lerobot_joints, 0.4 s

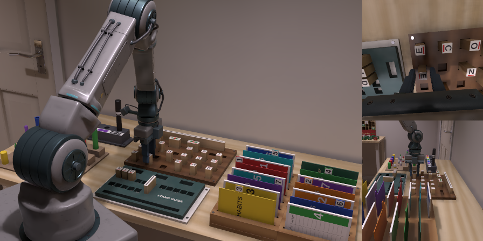R joints -18 48 16 102 -21 33 -67, 510 256 841, 0 0 -100, 92 39 0, 31. Torso joints 559. Base. Camera -271 -719 1532, 63 66 -41, 73 -69 1
{"j1.pos": -17.7, "j2.pos": 47.9, "j3.pos": 15.9, "j4.pos": 101.8, "j5.pos": -21.3, "j6.pos": 33.3, "j7.pos": -66.6, "grip.pos": 28, "t1.pos": 559.4, "forward.pos": 0.0, "left.pos": 0.0, "turn_left.pos": 0.0}

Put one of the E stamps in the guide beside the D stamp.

{"j1.pos": -17.9, "j2.pos": 48.4, "j3.pos": 15.7, "j4.pos": 101.7, "j5.pos": -21.5, "j6.pos": 32.8, "j7.pos": -66.4, "grip.pos": 28, "t1.pos": 559.4, "forward.pos": -0.1, "left.pos": 0.0, "turn_left.pos": 0.0}
